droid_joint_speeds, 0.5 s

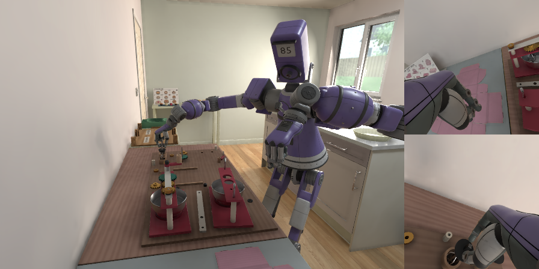R joints 57 78 -43 92 45 -72 71, 474 -545 124, 0 0 -100, 59 -80 0, 10, tips 15 29 124, 16 64 125, 6 44 74, -10 40 66. L joints 107 57 -74 110 65 -81 52, 531 221 274, 0 0 -100, -100 0 0, 0, tips 16 -50 117, 26 -50 126, 5 -39 118, -10 -42 61. Torso joints 486. Base. Camera 1086 544 542, -62 -73 -28, -76 65 0

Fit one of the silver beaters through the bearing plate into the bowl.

[-0.01, -0.01, 0.00, -0.01, -0.01, 0.01, 0.01, 0.96, 0.000, 0.010, 0.000, 0.000, -0.007, 0.000, 0.000, 0.000, 0.000, 0.000, 0.000, 0.000, 0.00, 0.00, 0.00, 0.00, 0.00, 0.00, 0.00, 1.00, 0.000, 0.000, 0.000, 0.000, 0.000, 0.000, 0.000, 0.000, 0.000, 0.000, 0.000, 0.000, 0.000, 0.000, 0.000, 0.000]
